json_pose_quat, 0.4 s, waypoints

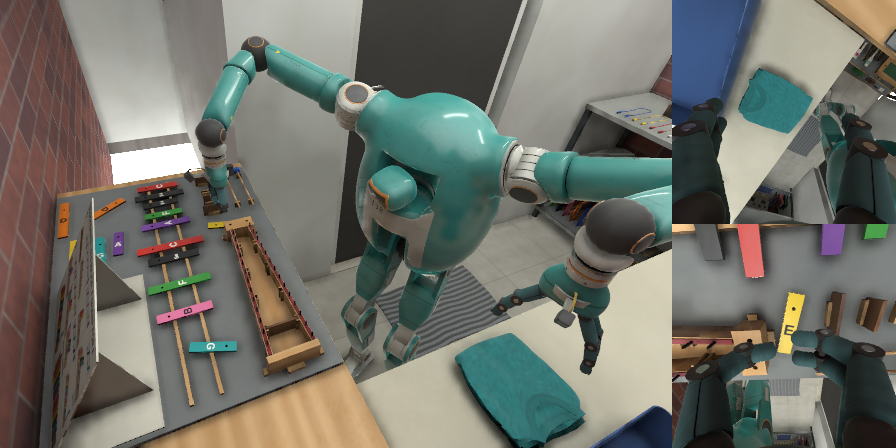R 349 -443 915, 1 0 -100, -42 -91 0, 14, tips 0 -16 129, 12 15 131, -12 15 130. L 339 403 1114, 0 0 -100, 0 -100 0, 126, tips 0 75 145, 12 -74 147, -12 -74 147. Base. Camera 872 348 1646, -62 -44 -65, -63 77 8
{"right": {"position": [0.349, -0.443, 0.915], "rotation": [0.001, -0.976, 0.216, -0.003], "gripper": 0.014, "thumb": [0.000, -0.016, 0.129], "index": [0.012, 0.015, 0.131], "middle": [-0.012, 0.015, 0.130]}, "left": {"position": [0.339, 0.403, 1.114], "rotation": [0.001, 1.000, 0.001, 0.001], "gripper": 0.126, "thumb": [0.000, 0.075, 0.145], "index": [0.012, -0.074, 0.147], "middle": [-0.012, -0.074, 0.147]}, "base": [0.000, 0.000, 0.000]}

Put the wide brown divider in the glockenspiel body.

{"right": {"position": [0.323, -0.513, 0.903], "rotation": [0.001, -0.975, 0.220, -0.003]}, "left": {"position": [0.339, 0.403, 1.113]}}
